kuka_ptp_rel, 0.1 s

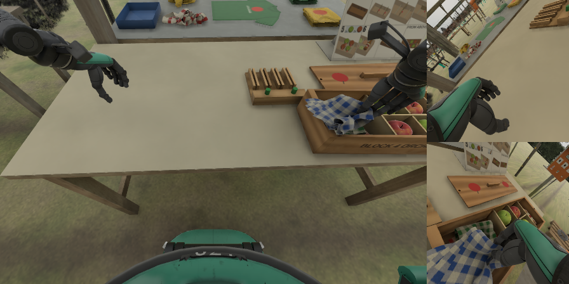R joints 92 85 -85 117 58 -89 96, 463 -419 122, 1 11 -99, 47 -88 -9, 0, tips 14 36 125, 21 50 125, 3 49 127, -13 47 122, -28 90 109. L joints 69 73 -58 110 73 -61 19, 532 288 129, 0 0 -100, -95 31 0, 56, tips 15 -11 124, 21 -82 125, 4 -82 125, -13 -83 122, -28 -85 109. Torso joints 233. Base. Head 0 49. Camera 136 0 451, 55 0 -83, 0 -100 0

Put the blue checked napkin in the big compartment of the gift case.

R: PTP_REL {A1 -0.13, A2 0.12, A3 -0.04, A4 0.04, A5 -0.48, A6 -0.22, A7 0.73}
L: GRIP(56.4)
